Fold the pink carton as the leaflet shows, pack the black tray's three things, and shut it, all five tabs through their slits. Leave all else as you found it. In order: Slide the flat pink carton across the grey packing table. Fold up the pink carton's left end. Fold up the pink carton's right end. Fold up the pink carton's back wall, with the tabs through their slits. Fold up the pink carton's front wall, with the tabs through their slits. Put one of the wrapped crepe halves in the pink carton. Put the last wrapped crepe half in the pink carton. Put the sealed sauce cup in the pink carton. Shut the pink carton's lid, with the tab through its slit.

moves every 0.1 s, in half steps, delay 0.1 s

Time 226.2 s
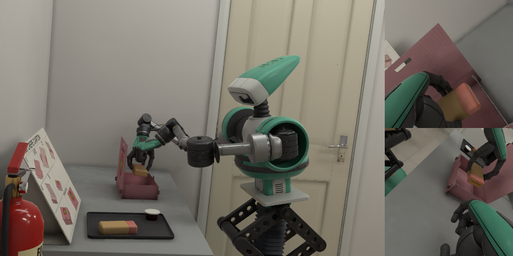C507 R454611764500600505509505401027t516517606i516576608m506543575r490540566l478539560e524593795 L457601707487599497596513526053t515487624i523419626m507419625r490458558l478459552e516566635

L497528500502500493500e499496498
L494558499503500485500e500502500
L492570496504500482500e502516503
L494564499505500483500e505524506
L497548500e505520503
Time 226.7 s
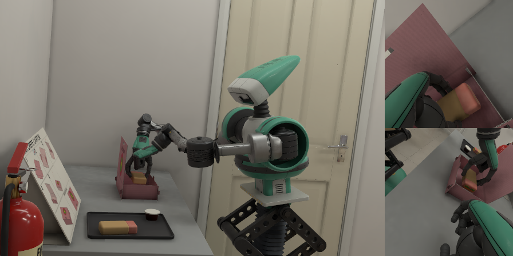C507 R454611764500600504509505401027t516517606i516576608m506543575r490540566l478539560e524593795 L456613707497600499596503526053t515487624i523419626m507419625r490458558l478459552e516568636

L500532500
L502516499500500500500
L502506499
hold
Lt501492499i500503500
